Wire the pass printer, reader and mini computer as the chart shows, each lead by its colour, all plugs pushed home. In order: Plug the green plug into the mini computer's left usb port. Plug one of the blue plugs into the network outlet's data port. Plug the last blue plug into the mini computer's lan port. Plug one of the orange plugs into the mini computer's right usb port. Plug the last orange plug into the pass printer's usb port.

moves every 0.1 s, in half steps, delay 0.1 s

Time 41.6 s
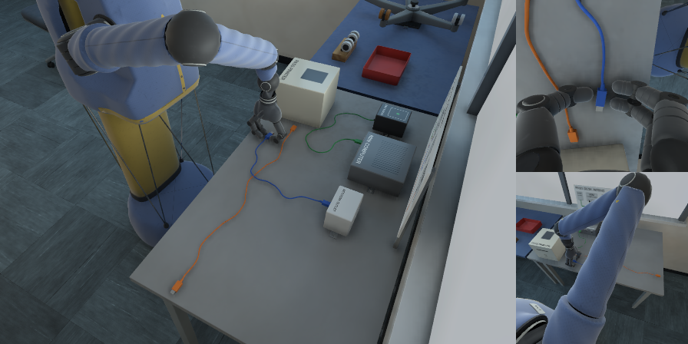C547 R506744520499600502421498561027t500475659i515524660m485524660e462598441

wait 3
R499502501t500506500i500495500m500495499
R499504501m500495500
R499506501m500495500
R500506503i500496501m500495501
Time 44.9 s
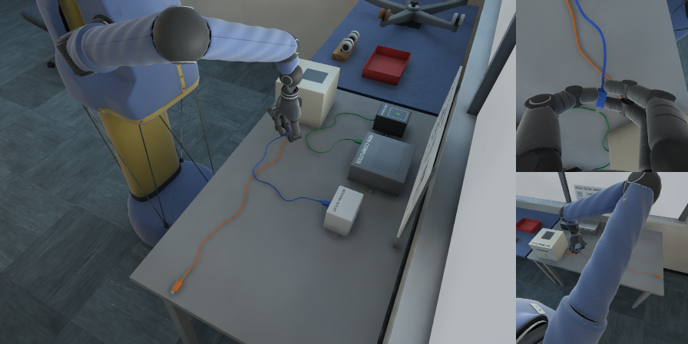C547 R526730506499600503462497593007t500484658i515512660m485514660e457594437

R598498439499572499500e520536502
R598502439499572499500
R598502439499568499500
R596508442499560499500
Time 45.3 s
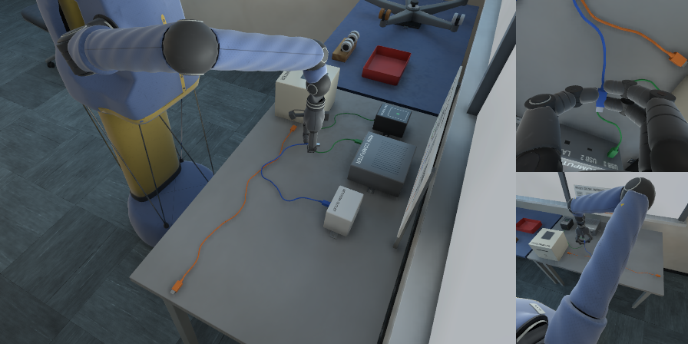C547 R547731492499600503513497599007t500484658i515511660m485514660e461601437

R590512447497550497500e536540526
R572516461496530499500
R556516475
R534512488
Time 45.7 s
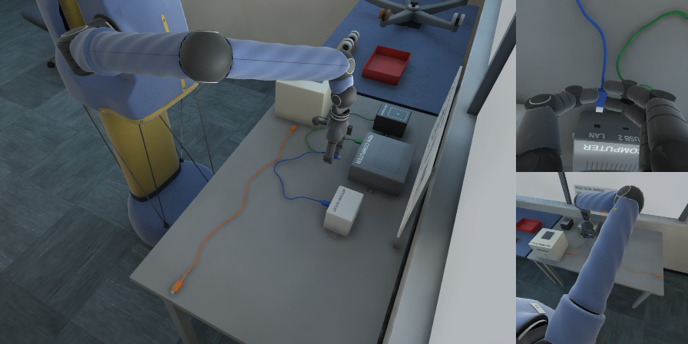C547 R564733481499600502542498591007t500484658i515511660m485514660e468609442

R520504494
R511496497
R510498498
R506498500
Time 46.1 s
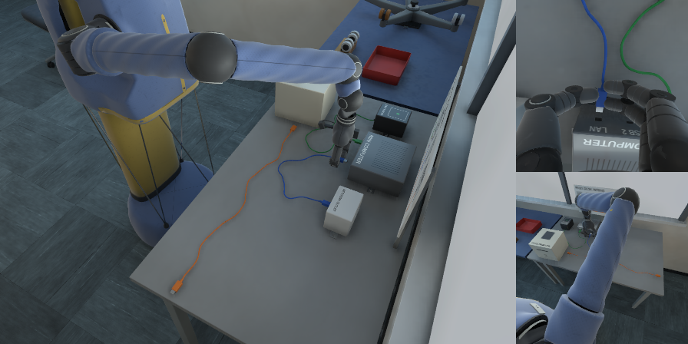C547 R568735479500600501542499591007t500484658i515511660m485514660e470611444

hold
hold
hold
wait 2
R504498501501500501500
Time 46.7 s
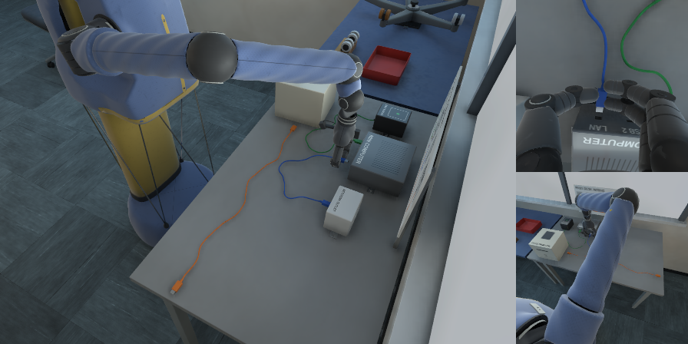C547 R569735479500600501541499591007t500484658i515511660m485514660e471611445

R508496500503498503500
R511498497
R511498497
R511498494
